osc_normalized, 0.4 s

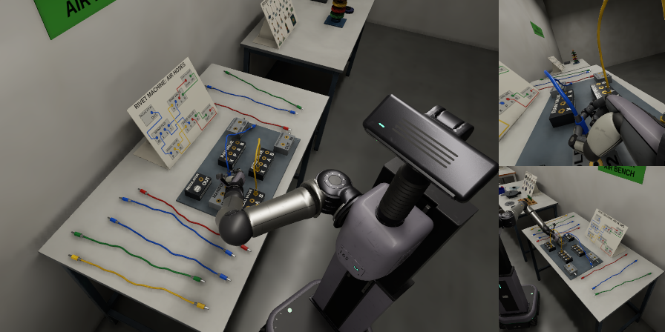R 144 -572 77, 7 -88 -47, -100 -6 -3, 2, tips 14 28 90, 16 47 91, 6 38 52, -8 37 46. Base. Camera 606 153 1118, -40 -51 -76, -81 58 4

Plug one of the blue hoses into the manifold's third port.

[0.014, 0.009, -0.036, 0.000, 0.000, 0.000, 1.00, 0.000, 0.000, 0.000, 0.000, 0.000, 0.000, 0.000, 0.000, 0.000, 0.000, 0.000, 0.000, 0.000, 0.000, 0.000]
